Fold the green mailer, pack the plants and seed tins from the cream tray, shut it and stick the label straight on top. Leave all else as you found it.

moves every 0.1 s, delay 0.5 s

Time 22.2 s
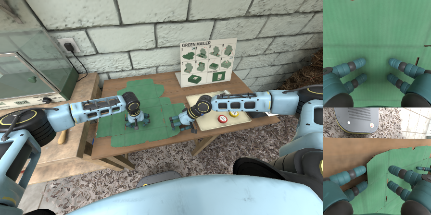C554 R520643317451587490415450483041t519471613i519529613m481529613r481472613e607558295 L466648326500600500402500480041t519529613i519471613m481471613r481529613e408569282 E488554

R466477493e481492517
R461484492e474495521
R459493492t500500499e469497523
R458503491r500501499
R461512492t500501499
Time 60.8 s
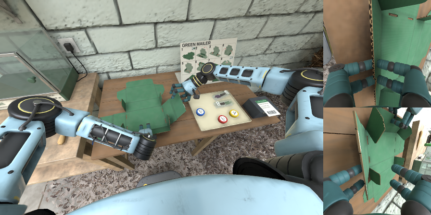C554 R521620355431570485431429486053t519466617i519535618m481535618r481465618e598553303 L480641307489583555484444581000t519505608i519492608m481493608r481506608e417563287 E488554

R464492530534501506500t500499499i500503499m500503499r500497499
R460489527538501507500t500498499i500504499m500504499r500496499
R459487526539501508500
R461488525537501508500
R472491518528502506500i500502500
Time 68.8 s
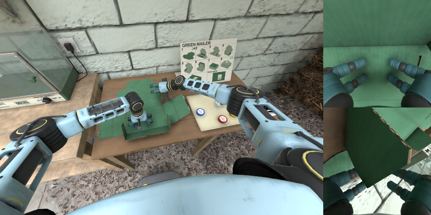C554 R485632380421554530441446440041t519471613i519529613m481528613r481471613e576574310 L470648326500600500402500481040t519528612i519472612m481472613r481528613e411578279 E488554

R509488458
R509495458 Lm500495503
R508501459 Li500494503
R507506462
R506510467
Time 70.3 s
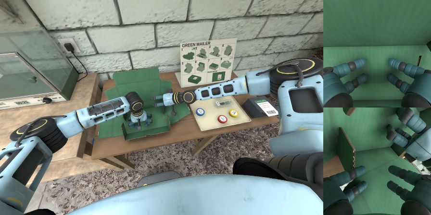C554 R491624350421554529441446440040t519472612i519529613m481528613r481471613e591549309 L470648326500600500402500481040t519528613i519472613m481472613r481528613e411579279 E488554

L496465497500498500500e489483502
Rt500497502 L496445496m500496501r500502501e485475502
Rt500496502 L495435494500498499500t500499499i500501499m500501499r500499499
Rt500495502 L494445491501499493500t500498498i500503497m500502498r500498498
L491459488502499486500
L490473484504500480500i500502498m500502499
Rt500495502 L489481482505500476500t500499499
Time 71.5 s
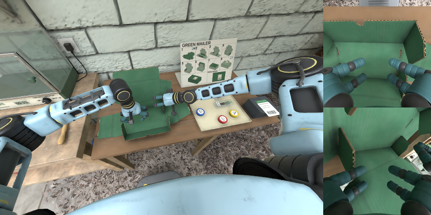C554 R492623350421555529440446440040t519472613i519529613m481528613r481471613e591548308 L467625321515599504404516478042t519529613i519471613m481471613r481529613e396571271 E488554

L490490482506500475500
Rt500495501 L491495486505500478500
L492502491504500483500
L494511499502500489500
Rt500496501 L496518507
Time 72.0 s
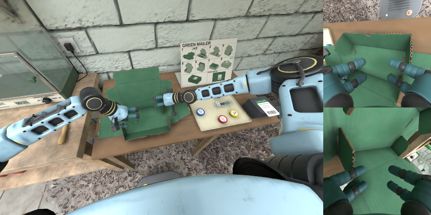C554 R492623350421555529440446440041t519472613i519529613m481528613r481471613e591548308 L464619314548587511415549481041t519528612i519471613m481471613r481529613e382572251 E488554

L495516518
L494510528
L493506532e510507522
L493506533t500502501e510506522
L494510531e511507521
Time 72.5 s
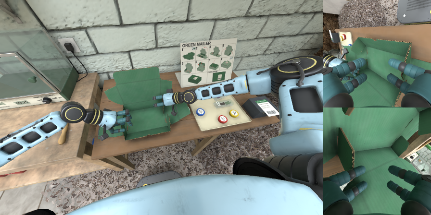C554 R492623350422555529440446440041t519471613i519529613m481528613r481471613e591548308 L461620311569571516431570484041t519528612i519471613m481471613r481529613e379572241 E488554

L494513529t500503502e512509520
L495516526501500500500t500504502e512510517
L495518522e512510516
L497515514t500505503
hold
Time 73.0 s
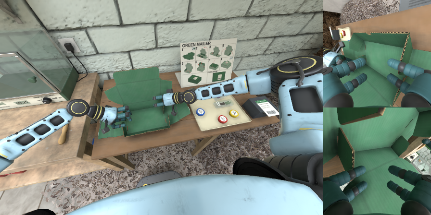C554 R492624350422555529440446440041t519471613i519529613m481528613r481471613e591548309 L458623322569571515431571484039t519526611i519471613m481471613r481529613e382575248 E488554

Rt500495502 Lt500506503
hold
Lt500507503
Lt500508503
R499500500t500488506i500507505m500507505r500493505 Lr500503502
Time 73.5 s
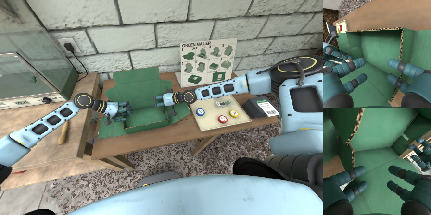C554 R492624350422555529440446440041t519472613i519529613m481528613r481471613e591548308 L456627330569571515431571484039t519526612i519471613m481471613r481528612e386578253 E488554

R498485499499500500500t500487507
R499469499496500500500t500486506i500506504r500494504 Lt500509503
R504464499490499500500t500490503e516486489 Lr500503502
R514466497484499499500t500501499e525498484 Lr500505502
R522471496480498499500t500504498e528506482
R526474496477498498500e525508483 L502506498r500506502
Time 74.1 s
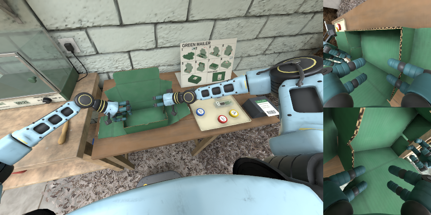C554 R492623350422555529440446440046t519469615i519531615m481531615r481469615e590547309 L456627331568571516430570484039t519527612i519471613m481471613r481527612e386578254 E488554

R528476497477498498500t500503499e521510485 Lr500507503
R528476497476498498500e516507488
R528477498476498498500t500501499e511502491 Lr500507503
R528478498476499498500 Lr500507503
R528479498476499498500 Lt500507502r500508503
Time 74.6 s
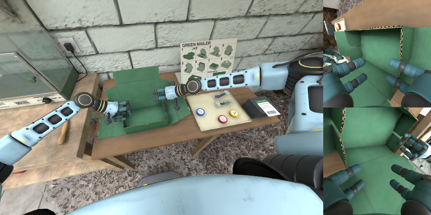C554 R496611349422560519440438450056t519463619i519535618m481535618r481465618e598544303 L456627331568572516430570484041t519529613i519471613m481471613r481526612e386577254 E488554

R529483498477499498500t500497502i500503502m500503502r500497502e503504498
R533497500482498497500
R538513501489499496500 Lr500509503
R542528503495499495500i500501501r500499501
R545538504499500494500
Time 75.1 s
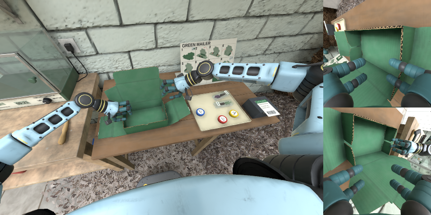C554 R507602348424565497438426472054t519465618i519535618m481535618r481465618e603545299 L456627331568572516430570484042t519529613i519471613m481471613r481527612e386578254 E488554

R547543505500500494500 Lr500509503
R545543504501500494500
R533532503 Lt500506502r500509503
hold
Lr500509503
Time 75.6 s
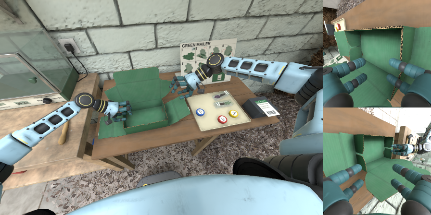C554 R523607348427567484435426485060t519462620i519538620m481538620r481462620e606549296 L456628331568572516430570485042t519529613i519471613m481471613r481528612e386578254 E488554

R501502500
Lt500506501
Lr500510503
R496502499e498497504
R483514496 Lt500506501
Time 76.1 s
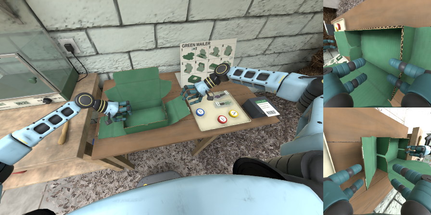C554 R535618349431570485431429484060t519462620i519538620m481538620r481462620e608552294 L456628331568572516430569485042t519529613i519471613m481471613r481528612e385578254 E488554

R467524493 Lr500510504
R458516491
R456499490
R458482490500500500500e490491510
R459473490e489486509
R458472490e488485510
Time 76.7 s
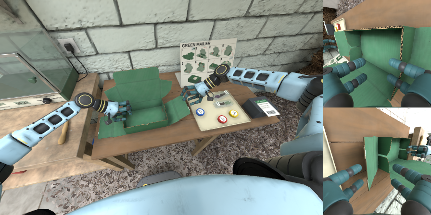C554 R532621348431571485431429484060t519462620i519538620m481538620r481462620e606552297 L456627331568572516430569485041t519529613i519471613m481471613r481528612e385577254 E488554

R456474490e485487512
R457480490e484489512 Lt500506502
R459485491
R465491492500500500500
R471496493
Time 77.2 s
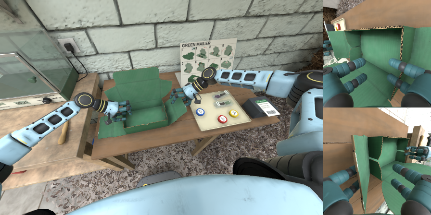C554 R517618345431571485431429484060t519462620i519538620m481538620r481462620e601549301 L456627331568572516430569485041t519529613i519471613m481471613r481529613e385578254 E488554

R476499494500500499500
R478500495
R479502495501500499500t500501501
R479505495501500498500
R480509496501500497500e482495509
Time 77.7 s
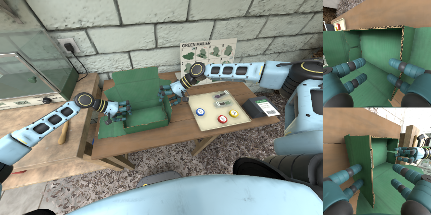C554 R500611341432571485431430484060t519462620i519538620m481538620r481462620e595546306 L456627331568572516430569484041t519529613i519471613m481471613r481529613e386577254 E488554

R480511496501500497500
R482513496501500497500
R484515497501500496500
R486517497501501496500t500502500
R490516498501501496500
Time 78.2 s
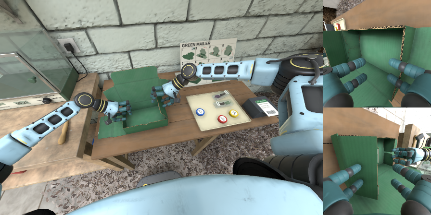C554 R492612339433573485429432484062t519460620i519538620m481538620r481462620e589545309 L456627331567572516430569484041t519529613i519471613m481471613r481529613e385577254 E488554

R500504500500500499500
R513490503499500503500
R526483506499500505500e527500488
R535484508499500505500t500499499
R539490509499500504500 Lr500509503
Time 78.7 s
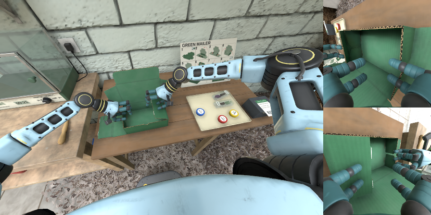C554 R487617338437576486425436483059t519463620i519538620m481538620r481462620e582544312 L456627331568572516430569484041t519529613i519471613m481471613r481529613e386577254 E488554

R541495509499500504500t500498499
R541500509499500504500t500498500
R543503509t500500499i500499500m500499500r500501500e525507483
R549504511500500500500t500504499i500494499m500494499r500506499
R554503513501500497500t500505499i500492499m500492499r500507499
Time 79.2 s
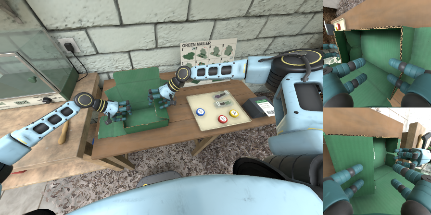C554 R494614340435574485428433484058t519464620i519538620m481538620r481462620e591545308 L456627331568572516430569484041t519529613i519471613m481471613r481529613e386577254 E488554

R557503513502500492500t500505499i500492498m500492498r500508498
R555503512502500487500t500499499i500501498m500501498r500499498
R550503511504500481500e508486491
R543502510504500477500
R529501507504500481500t500499500i500502500
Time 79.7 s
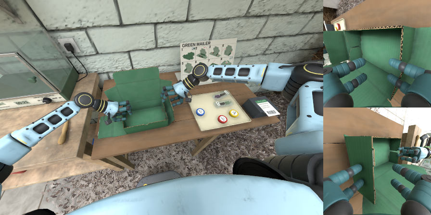C554 R511614344432572485430430484055t519464619i519536619m481536620r481464620e601547301 L456627331568572516430569484041t519529613i519471613m481471613r481529613e386577254 E488554

R516500505m500501500r500499500
R506500502501500494500
hold
hold
hold
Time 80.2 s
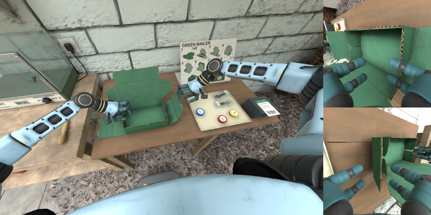C554 R532615348448584489418446481054t519465618i519535617m481535618r481465618e605544297 L456627331568572516430569484041t519529613i519471613m481471613r481529613e385577254 E488554

hold
Lr500508503
R499501499
hold
hold
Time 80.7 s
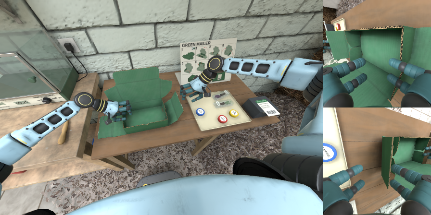C554 R535615349454588490414453481054t519465618i519535618m481535618r481465618e605542297 L456627331568572516430569484041t519529613i519471613m481471613r481529613e385577254 E488554

Lr500508502
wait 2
R498514500500500497500
R496527499501500495500e493509508
R491532498e491513510
R485526496501500499500
R477515495500500503500
R472505493499500506500 Lr500509503
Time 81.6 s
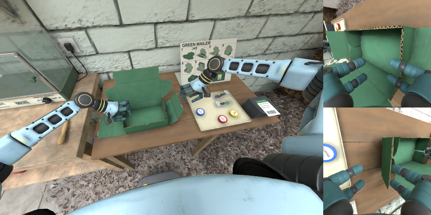C554 R535615349454588490414453481054t519465618i519535618m481535618r481465618e605543297 L456627331568572516430569484041t519529613i519471613m481471613r481528613e386577254 E488554

R468500493498500510500
R467499492497500512500
R466501493497500514500
R467504493497500515500
R467506493497500517500e492516506
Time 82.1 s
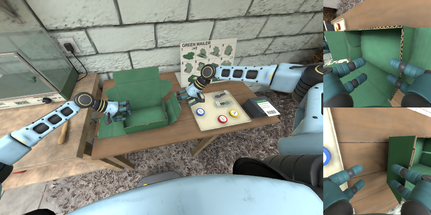C554 R529625347455589490413454480054t519465618i519535618m481535618r481465618e601547301 L456627331568572516430569484041t519529613i519471613m481471613r481528613e385577254 E488554

R467507492496500518500e492519505
R468507493496500518500
R469507493497501516500
R471507493498501511500
R474507494
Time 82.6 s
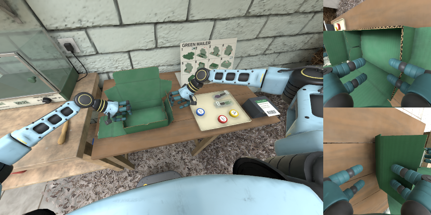C554 R516625345442580487422440482054t519465618i519535618m481535618r481465618e599552303 L456627331568572516430569484041t519529613i519471613m481471613r481528613e386577254 E488554

R480506495501500497500 Lr500510504
R487505497503500489500
R491505497504500483500i500501500e483475513
R494504498504500480500
R494505499505500479500i500501501
